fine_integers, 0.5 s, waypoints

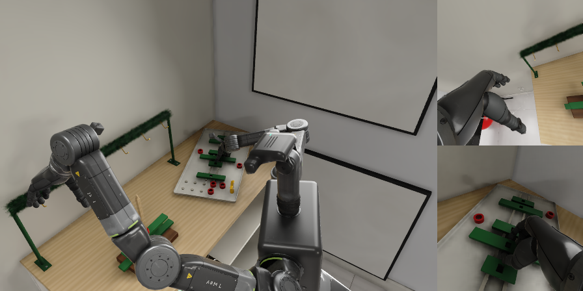R 389 -615 30, 42 0 -91, -1 -100 0, 22, tips 14 21 124, 15 73 126, 7 44 74, -10 40 66, -22 39 59. L 594 201 479, 0 0 -100, -100 0 0, 96, tips 15 12 123, 21 -106 124, 4 -106 125, -13 -107 122, -28 -104 102. Base. Camera 90 654 1031, 18 -79 -58, -98 -21 -2
38884,-61497,3032,-30651,138,-6769,2239,1445,2099,12423,1476,7302,12559,659,4374,7411,-986,3999,6612,-2156,3933,5938,59420,20126,47864,22217,-22200,-77,9600,1505,1200,12308,2109,-10565,12424,400,-10618,12530,-1253,-10691,12154,-2813,-10437,10222,0,0,0

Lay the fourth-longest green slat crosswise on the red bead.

38884,-61497,2632,-30635,65,-6758,1469,1445,2599,12423,1478,6669,12560,656,4385,7432,-991,4019,6555,-2134,3954,5938,59454,20230,47857,22220,-22192,-15,9600,1505,1200,12308,2109,-10565,12424,400,-10618,12530,-1253,-10691,12154,-2813,-10437,10222,-12,-2,-1
